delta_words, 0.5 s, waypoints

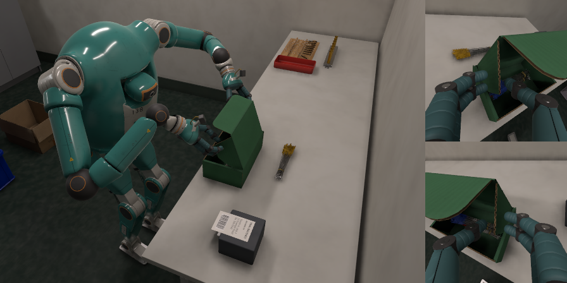R 11 715 863, 78 61 13, 3 17 -98, 26, tips 0 -23 145, 12 21 147, -12 21 147. L 117 720 1096, 36 61 -71, -77 -23 -59, 26, tips 0 22 146, 12 -21 147, -12 -21 147. Base. Camera 894, 0 63 78, 100 0 0

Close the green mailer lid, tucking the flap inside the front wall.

R right 4 down 4 near 1 tipaway 0 close 17t500508500i500491500m500489500 L right 3 down 4 near 3 tipaway 0 close 18t500490500i500509500m500509500
